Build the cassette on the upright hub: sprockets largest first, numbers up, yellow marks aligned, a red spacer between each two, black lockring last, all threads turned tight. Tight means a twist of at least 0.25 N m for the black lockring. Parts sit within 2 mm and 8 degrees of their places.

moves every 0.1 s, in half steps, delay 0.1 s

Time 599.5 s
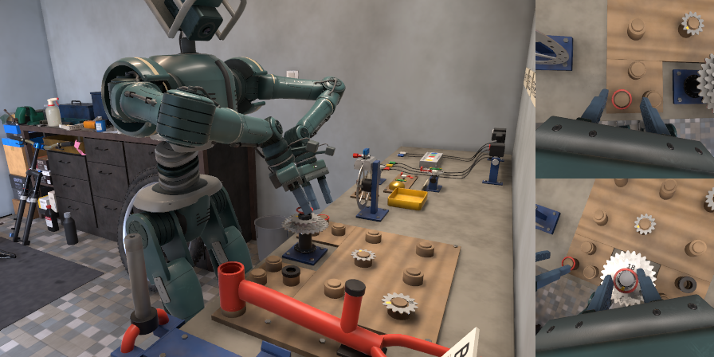C517 R522590473544590501503500400042e464522408 L536603515532590469431500428056e554526592

hold
R502504499
R502506499
R500508500
R500510500
R500510500
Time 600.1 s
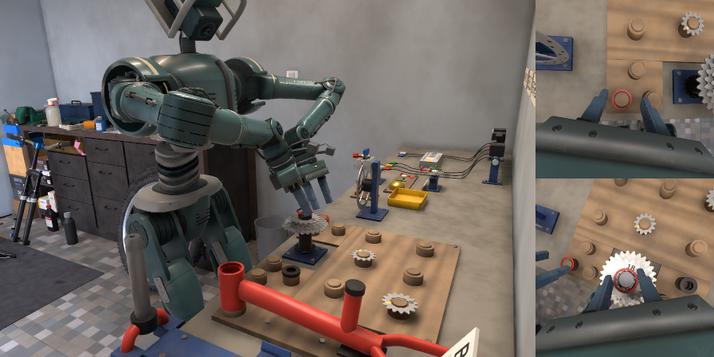C517 R522591473544590501503500400042e464523408 L536603515532590469431500428056e554526592

R500510500
R500510500
R500510500
R500508500
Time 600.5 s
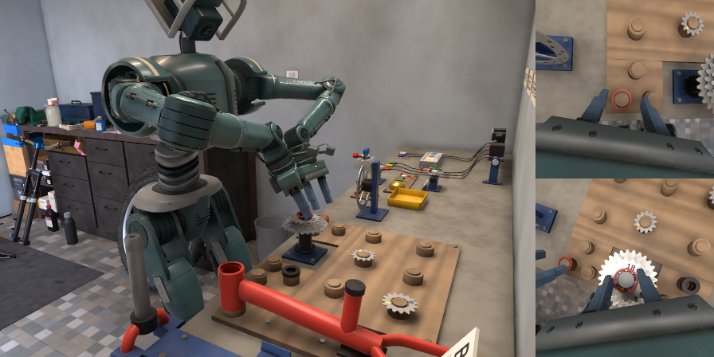C517 R522593473544590501503500400042e465524408 L536603515532590469431500428056e554526592

R500506500
hold
hold
hold
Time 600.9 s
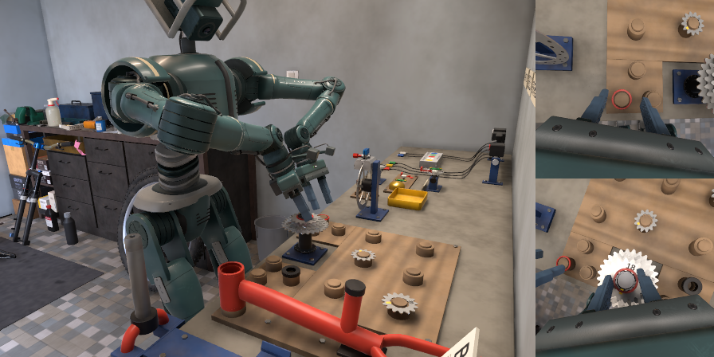C517 R522595473544590501503500400042e465525408 L536603515532590469431500428056e554526592

R500500500500500500510
R500500500500500500509
hold
hold
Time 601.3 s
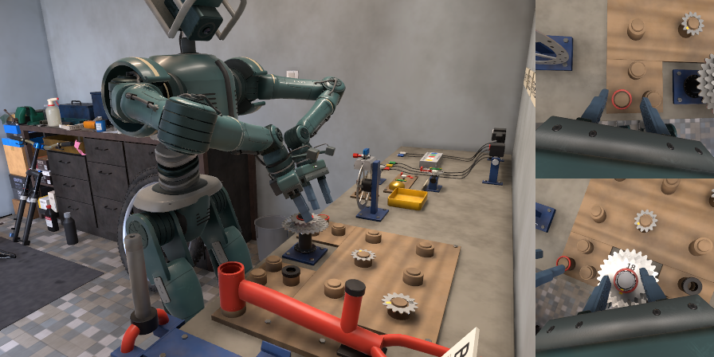C517 R522595473544590501503500400051e465525408 L536603515532590469431500428056e554526592

R502492496
R507476489
R519468470500498497504e482472486
R536470442500496497500e466470476
R547480420502496496508e459472474
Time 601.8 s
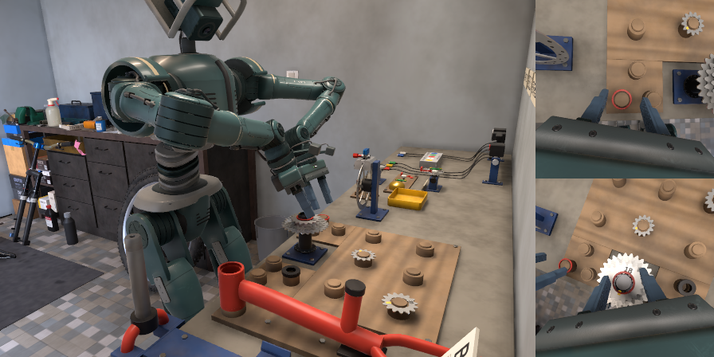C517 R523591470544590501503500400051e463522407 L536603515532590469431500428056e554526592

R552492411501496494500
R554500410501494494503
R552508411501494494500
R554512410501496494504
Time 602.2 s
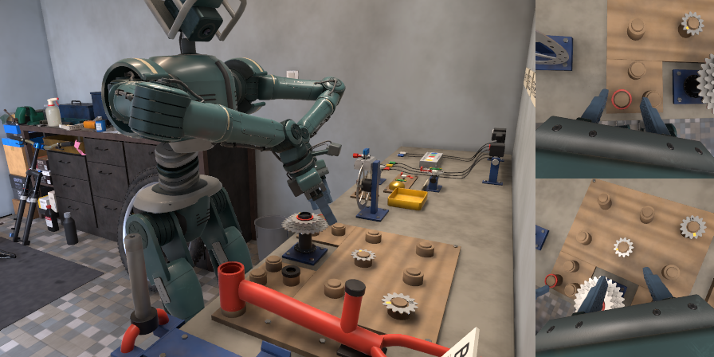C517 R534588452547588503507500400062e455518402 L536603515532590469431500428056e554526592

R552516411501496494500e492504496
R552520414501496494504
R552522411501494494500
R551528412501494494504
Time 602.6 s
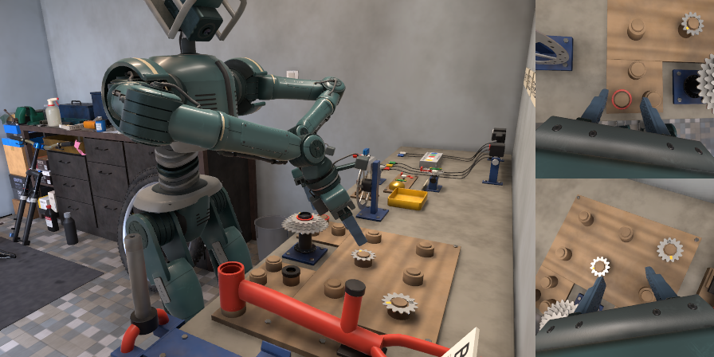C517 R545592433550586505510500401070e453520401 L536603515532590469431500428056e554526592

R552528414499496493500
R546532423498496494500
R540534431499496496500
R531532448500496497503
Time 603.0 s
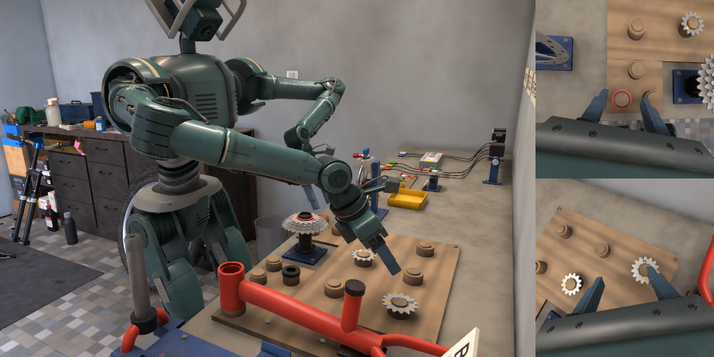C517 R554597417553585507513500401074e456526403 L536603515532590469431500428056e554526592

R519526470
R509516488499500498500
R502508496
R500502497
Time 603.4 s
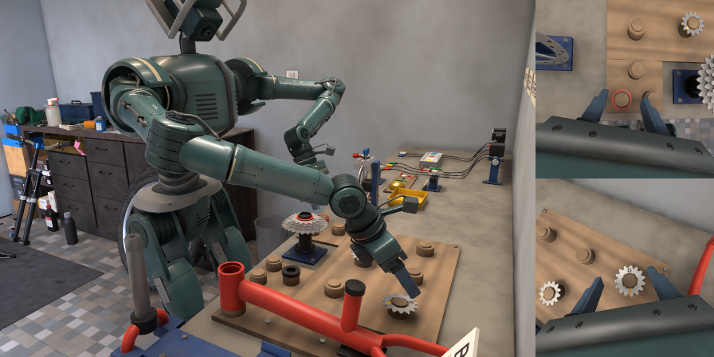C517 R559603408554584509515500401077e459532406 L536603515532590469431500428056e554526592

hold
hold
hold
R500514500
R500528497
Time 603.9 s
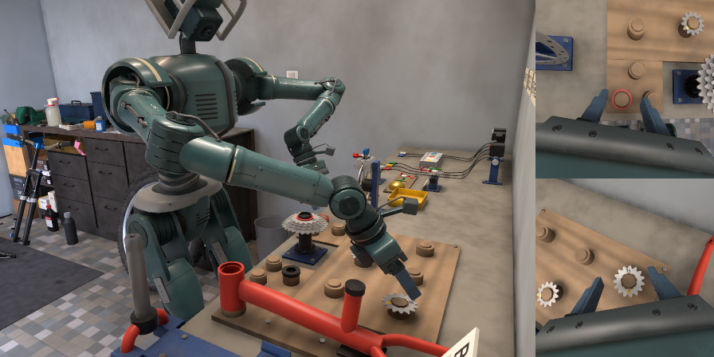C517 R560604407554584508515500401077e459532406 L536603515532590469431500428056e554526592

R499540496
R499542496
R502532499
R500522500
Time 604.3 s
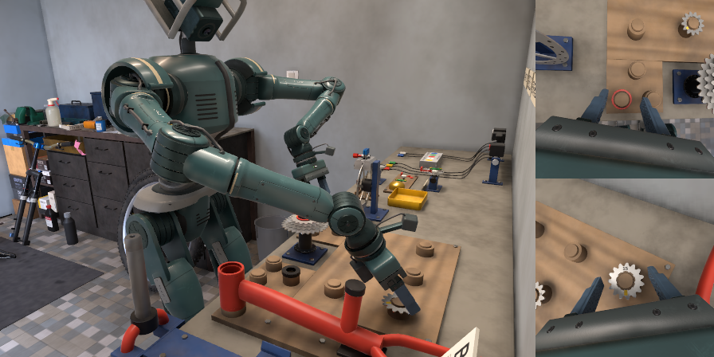C517 R559612407554584508515500401077e460537408 L536603515532590469431500428056e554526592

hold
R498506501
hold
hold
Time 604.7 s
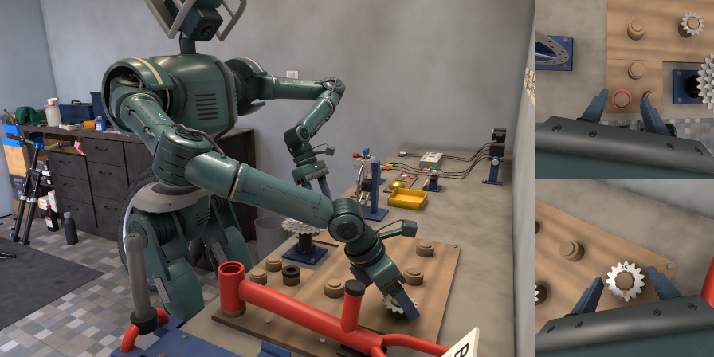C517 R559614407554584508515500401077e461539409 L536603515532590469431500428056e554526592

hold
R500500500499500498481
hold
hold
hold
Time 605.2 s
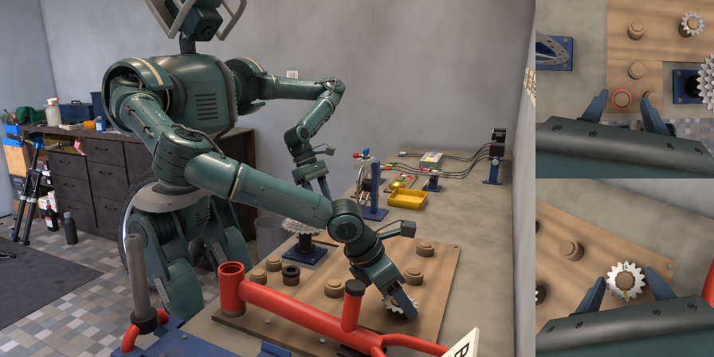C517 R559614407555583508515499401064e461539409 L536603515532590469431500428056e554526592

hold
R502500499500500500494
R498490501
R495472509
R486452524500506500500
R473440547501512502500e476436473
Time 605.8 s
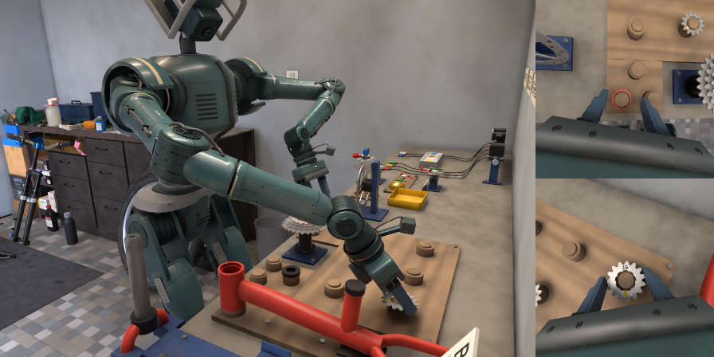C517 R559612407555583508515499401063e460537407 L536603515532590469431500428056e554526592

R459442565501514502500
R452450578501516502500
R448460586501520502500
R448466586501520502500
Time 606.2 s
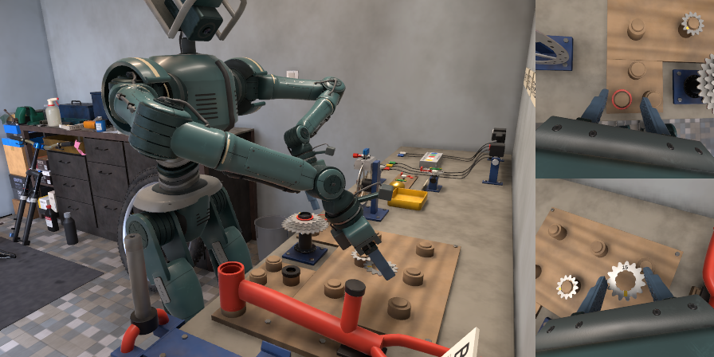C517 R552600420555583502505499400064e454524402 L536603515532590469431500428056e554526592

R448470589501520502500
R448474589500522500500
R447478592500522500500
R448482589501520502500
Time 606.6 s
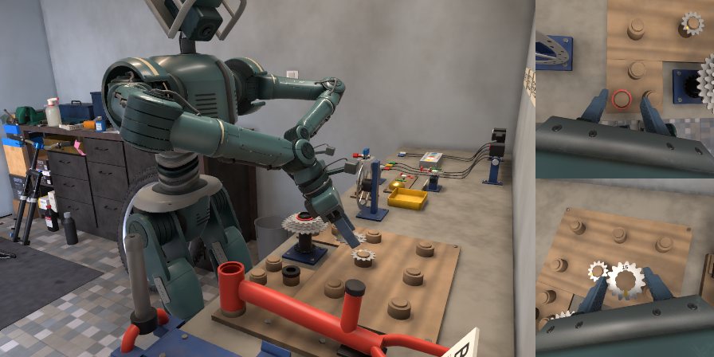C517 R541593439555583494490499400064e452522401 L536603515532590469431500428056e554526592

R447486592501520502500e539508520
R445490592501522502500e549508527
R448494586500522500500e558516538
R454498577500518500500e555524541
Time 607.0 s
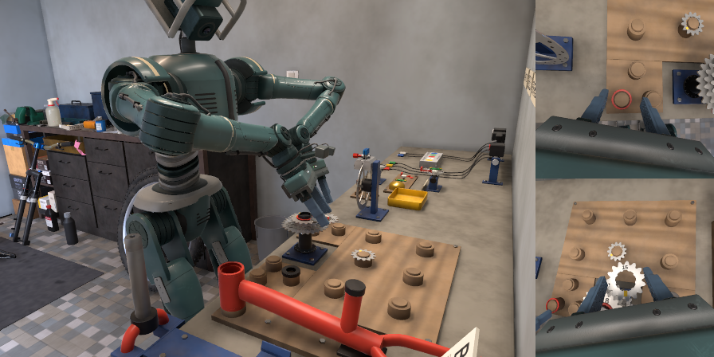C517 R530589458553583486475500403063e460524405 L536603515532590469431500428056e554526592

R466504560500514500500e547520537
R478508537500510500500
R488508520
R495506509
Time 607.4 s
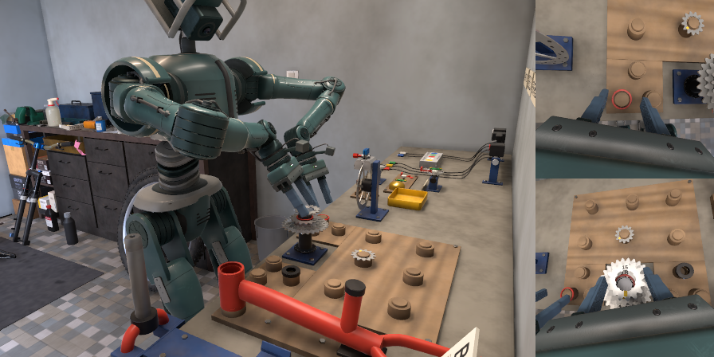C517 R522589471552583480465500406063e469528412 L536603515532590469431500428056e554526592

hold
hold
R500500500
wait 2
R500504503 L501512502
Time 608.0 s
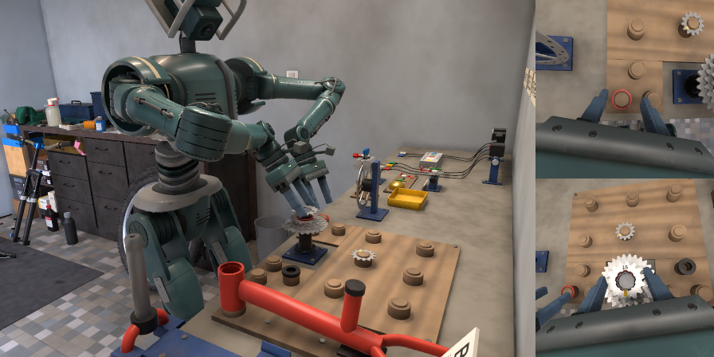C517 R522590472552583480464500407063e470529413 L536603515532590469431500428056e554526592

R500508503500502500500 L503526500
R500510503 L503536500
R498510501 L500536500
R498510501 L501530502
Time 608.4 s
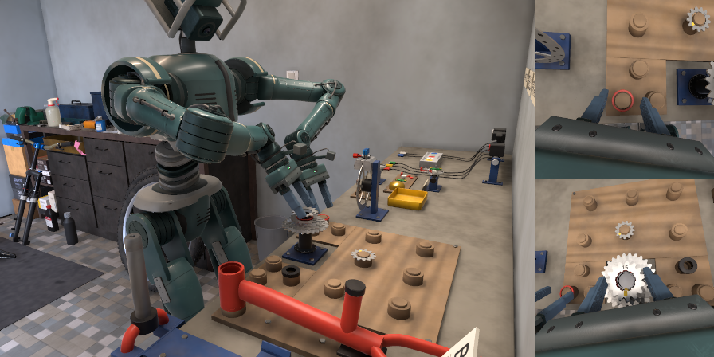C517 R521592473552583480463500407063e471530414 L537607515532590469431500428056e554529592

R500510500 L500520500
R500508500 L500510500
R500508500
hold
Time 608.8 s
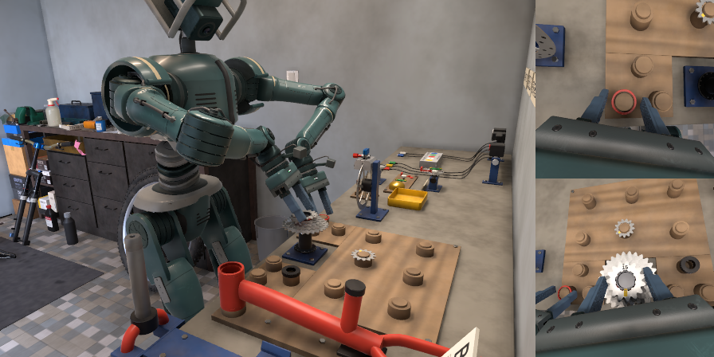C517 R521594473552583480463500407063e471532414 L537612515532590469431500428056e553532591

L500500500
hold
hold
R500500500501500502510 L500500500500500500481
hold
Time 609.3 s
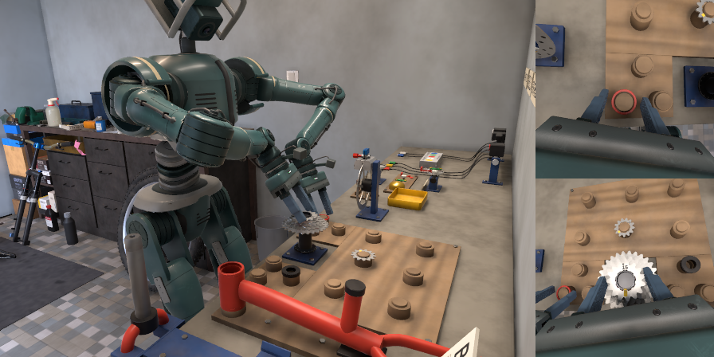C517 R521594473552583480463500407063e471532414 L537612515532590469431500428056e553532591

R500500500500500500500
hold
hold
hold
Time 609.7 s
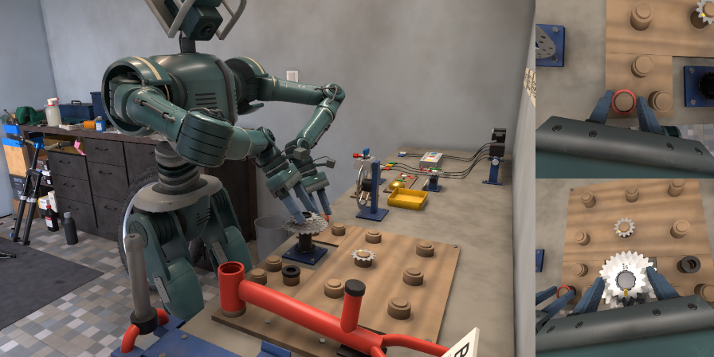C517 R521594473551583480464500407073e470532414 L537612515532590469431500428042e553532591

R499492498498498501500 L500494500500500500495
R498478494500494503500 L499480498e505482496
R495470487499488508497 L496460488500504500500
R490472475497480512500 L489444473500508500500
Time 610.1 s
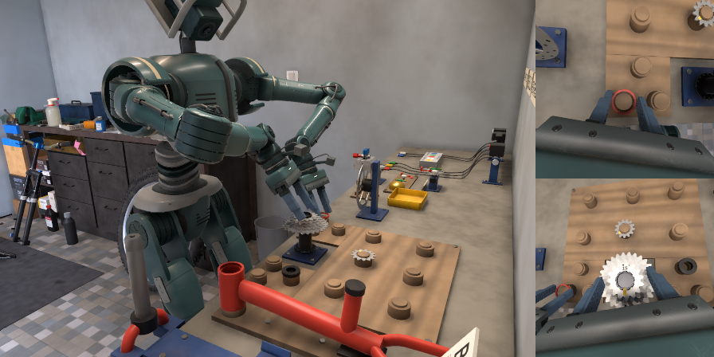C517 R521591472551584481466499406073e470530413 L536609515532590469431500428042e554530591

R488480469497472515500 L483438455500512500500
R486492465498470517500 L477442442501516502500
R486500465499470518496e458468472 L473448433501518502500e515470435
R486504465499470518500e460470475 L472458428500520500500e512470427
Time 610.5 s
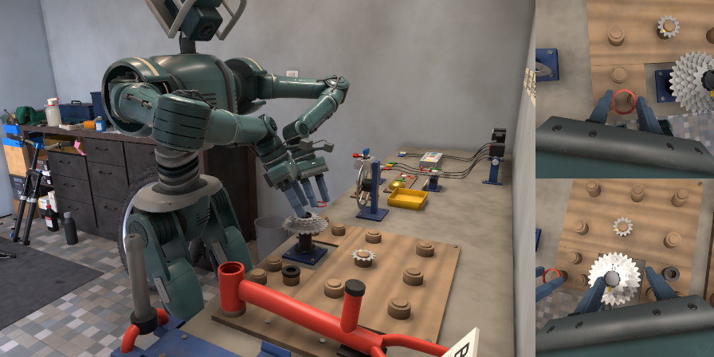C517 R519588466545589488483495402070e463523407 L533598507529590467425500434042e556524584

R486506465498470517500 L470466427498520501500
R484510464496470518500 L468470423498522501500
R484512464496468518496 L470476422498522501500
R486514465498468517500 L470482422500522500500e496488427
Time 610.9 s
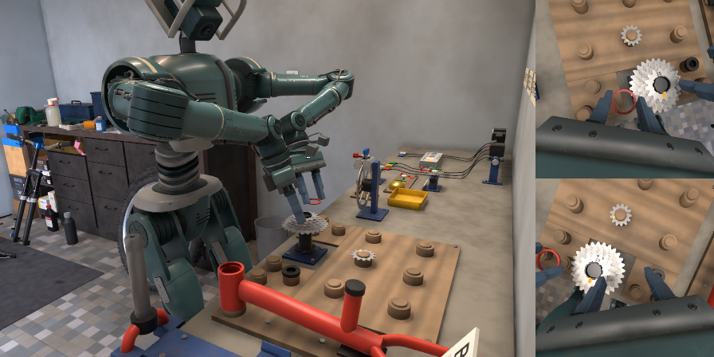C517 R515590458533594495509492401063e455518402 L526590490523590463415500448042e558519569

R484516464498470517500 L470488429500520500500e494490434
R483518462496470518500 L475494439497518500500e492496445
R484518464496470518495 L483502455497514500500e493502462
R486520463496468518500 L489508473
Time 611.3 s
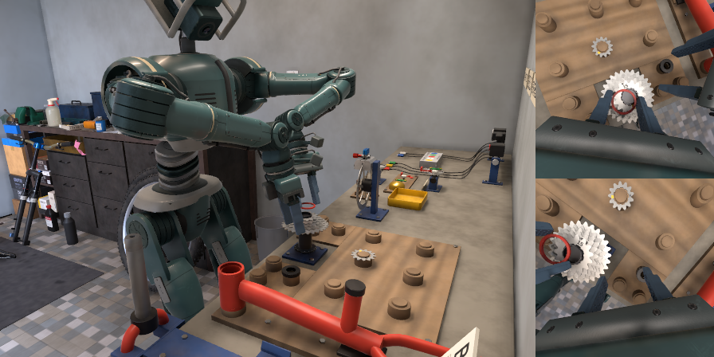C517 R512593451522597500529493405062e450517400 L521588477518590460409500459042e556518555

R486522463496468518500 L496508488500504500500
R484526464496468518500 L499506496
R486528465498472517497 L500502500
R487530467498476514500
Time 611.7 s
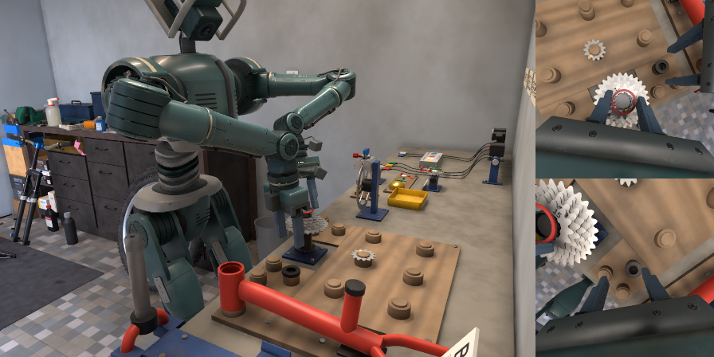C517 R508598442507600501553497415055e448517399 L519590473517590459407500463042e555519552

R490528475497480510500e506504501
R493524485498486507500e510500503 L500500500
R497516492e504502502
hold
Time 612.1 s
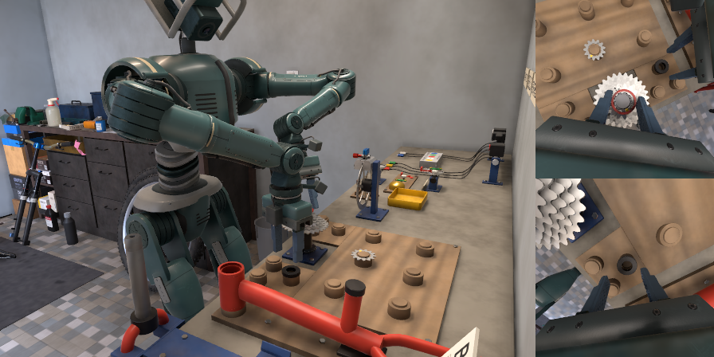C517 R507603438501600500563500422054e449518400 L519590473517590459407500463042e555519552

hold
R500500500
hold
R501500502500474500500 L500502500
R500500500500432500500 L498506501
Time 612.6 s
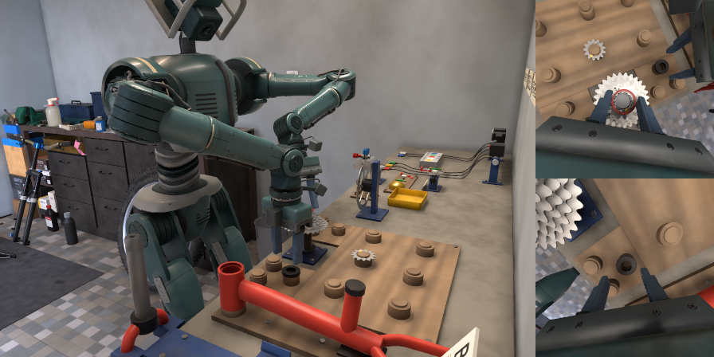C517 R506604437500600500563500423054e449518400 L519590473517590459407500463042e555519552

R500500500500400500500 L498508501
R500500500500390500500e505490503 L498508501
R500500500500388500500 L500510500
R500500500499388498500 L500510500
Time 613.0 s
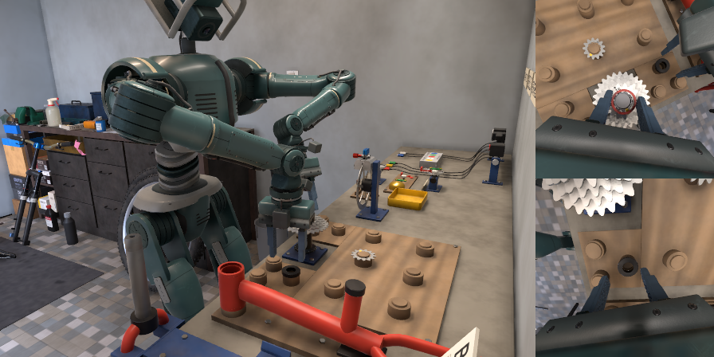C517 R506604437500600500597500474054e450518400 L519591473516590459407500463042e555520552

R500500500502388499500 L500508500
R500500500502386499500e500492500
R500500500500388500500 L500504500
R500500500499388498500 L500502500
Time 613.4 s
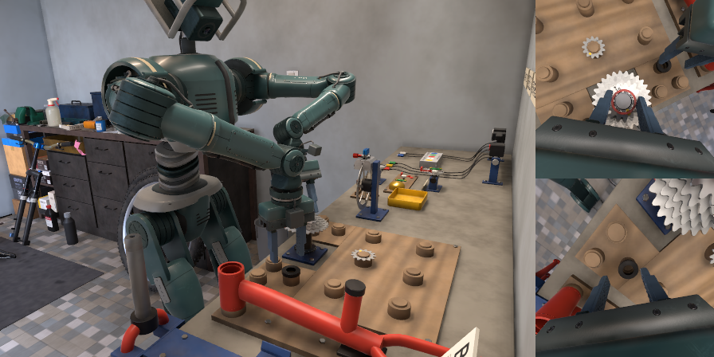C517 R506604437500600500585500553054e450517400 L519592473517590459407500463042e555521551

R500500500500412500500
R500500500500456500500
hold
hold
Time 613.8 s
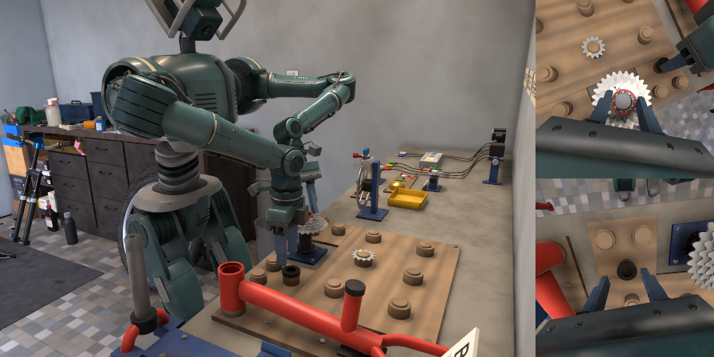C517 R506604437500600500540500592054e450516400 L519593473517590459407500463042e555521551

R500500500500500500500
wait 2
L500500500500500500510
L500500500500500500509
hold
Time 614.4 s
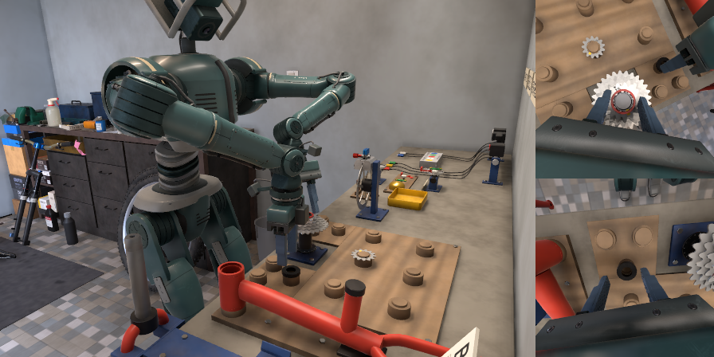C517 R506604437500600500539500592054e450516400 L519593473517590459407500463051e555521551

hold
L503492498
L509480495500504500500
L529476485497510500506
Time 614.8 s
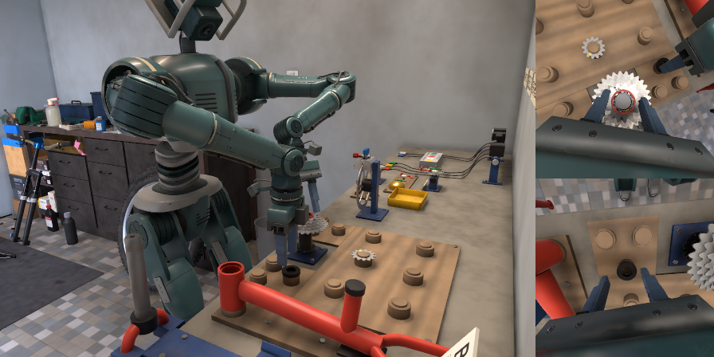C517 R506604437500600500539500592054e450516400 L519592473516590459407500463051e555520551

L557482468494520499500
L575500459494526499509e502488522
L582516456493528498500e504498515
L579528458493528498505e501512504
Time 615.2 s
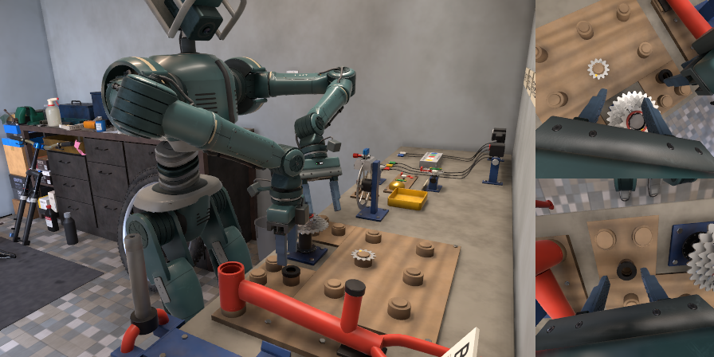C517 R506604437500600500539500592054e450516400 L532590466510588454403499477061e556517556

L578536460493528498500e499520496
L570540463493526498500e497526490
L558542470493522498500e496528485
L540536479496516498503
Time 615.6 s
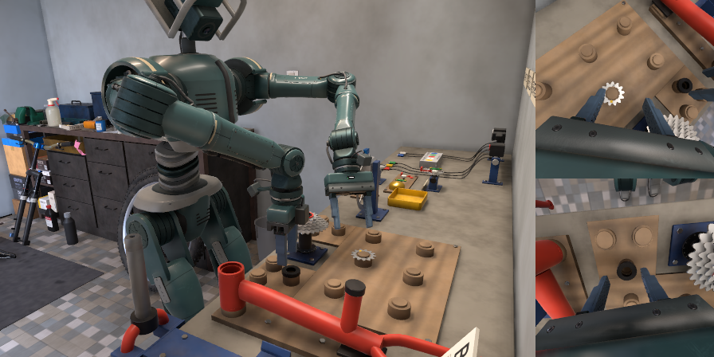C517 R506604437500600500539500592054e450516400 L547597458501586449400499496066e556521555

L523528490
L509516495499504498500
L502508499
hold
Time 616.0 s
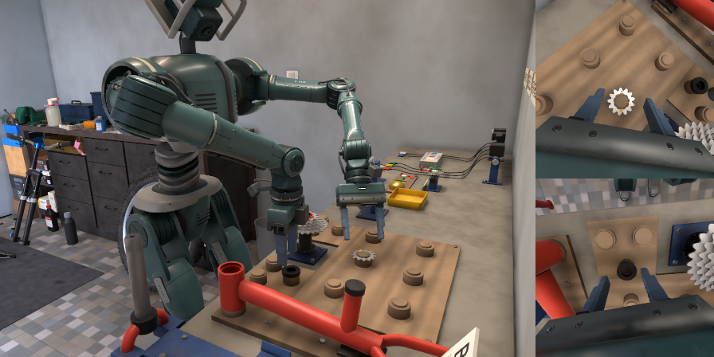C517 R506604437500600500539500592054e450516400 L551602455499585448400500502069e555525553

L500502500
hold
hold
hold
R500500500500470500500e504490502 L500512500
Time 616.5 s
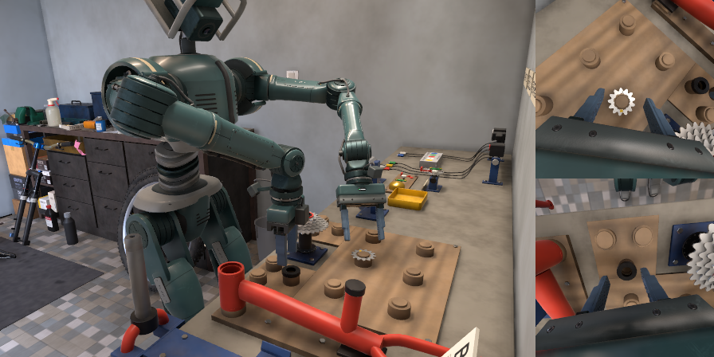C517 R506604437500600500539500592054e450516400 L551603455499585448400500502069e555526553

R500500500500440500500 L500528500
R500500500500428500500 L500540500500502500500
R500500500500432500500 L500542500
R500500500500456500500 L500532500
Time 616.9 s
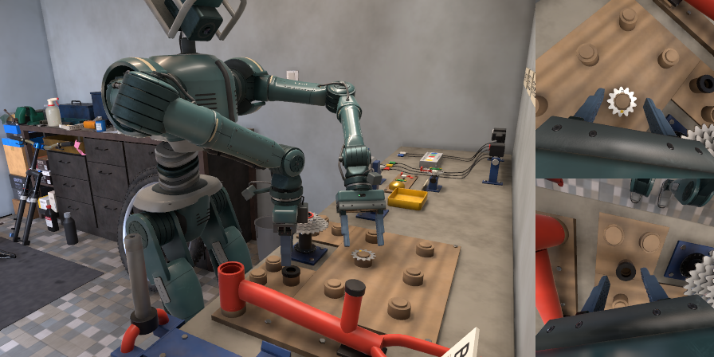C517 R506604437500600500513500599054e451515400 L551607455499585448400500503069e555529552

R500500500500484500500 L500520500
L500510500
L500504500
hold
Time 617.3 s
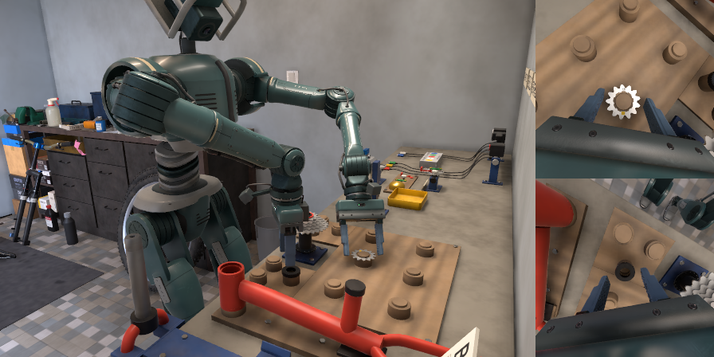C517 R506604437500600500486500599054e451515400 L551613455499585448400500503069e554532551

hold
L500500500
hold
hold
L500500500500500500481
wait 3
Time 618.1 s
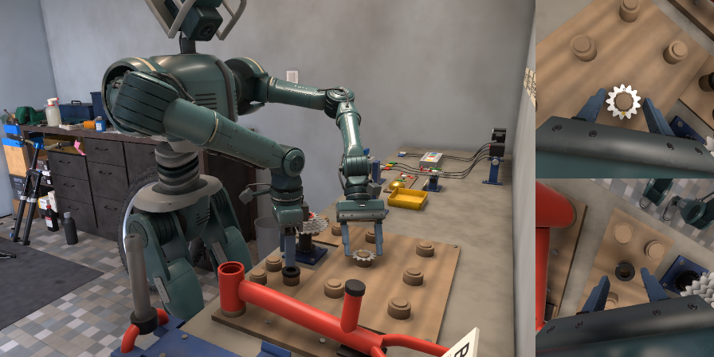C517 R506604437500600500487500599054e451515400 L551613455499585448400500503060e554532551

hold
hold
L498490501500500500494
L496470501500498500500
L487448505498488501500
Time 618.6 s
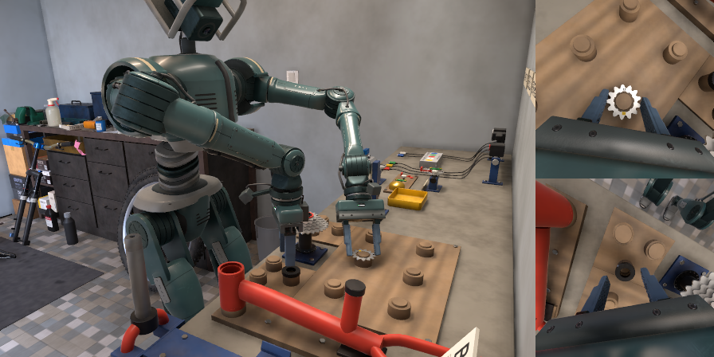C517 R506604437500600500487500599054e451515400 L551612455499585448400500503056e554532551

L470432516501476502500
L457432523501468502500
L451444525501464502500
L450460527501460502500
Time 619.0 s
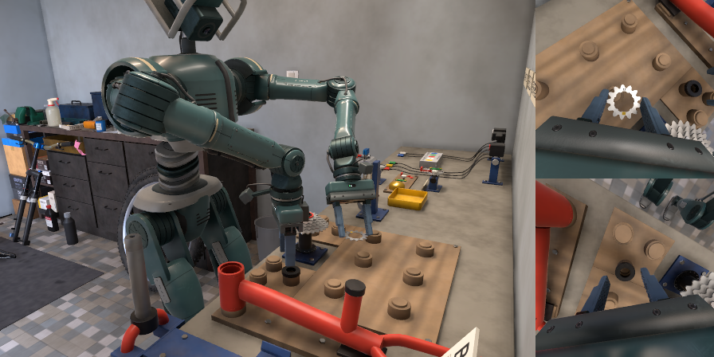C517 R506604437500600500487500599054e451515400 L546599458506585448401500488056e556523555

L451466525500460500500
L451472525500460500500
L450476527500460500500e496500478
L450482527501460502500e495504474
